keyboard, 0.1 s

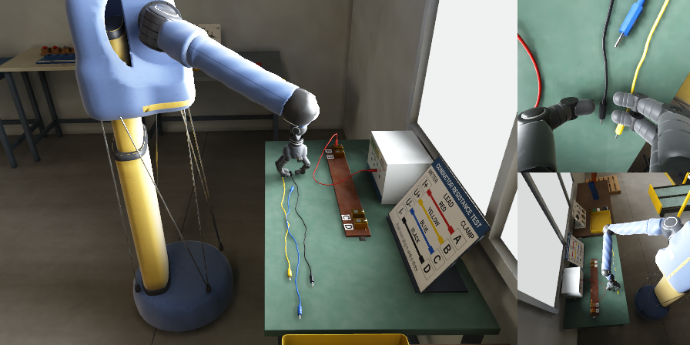R 126 1053 1715, -8 99 13, -99 -6 -15, 25, tips 0 -24 158, 15 23 160, -15 24 160. Base. Camera 1066, -1 52 86, 100 3 0

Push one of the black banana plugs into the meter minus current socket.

> f2 w1
